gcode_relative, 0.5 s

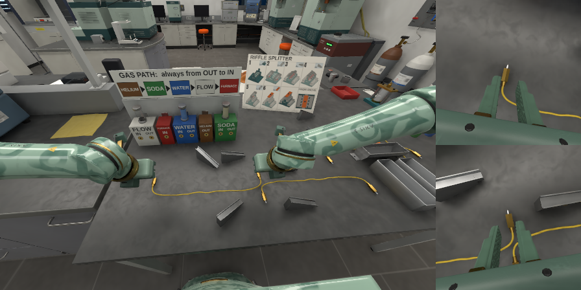R 423 -191 74, 43 -1 -91, 0 -100 1, 23. L 425 206 79, 42 0 -91, 0 -100 1, 23. Base. Camera 141 -7 493, 70 -6 -71, -8 -100 0

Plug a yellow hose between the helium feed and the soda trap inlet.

T1 G91 G1 X8.2 Y0.0 Z-25.0
T2 G91 G1 X8.9 Y1.8 Z-30.1 A0.0 B0.0 C-0.5 S23.1
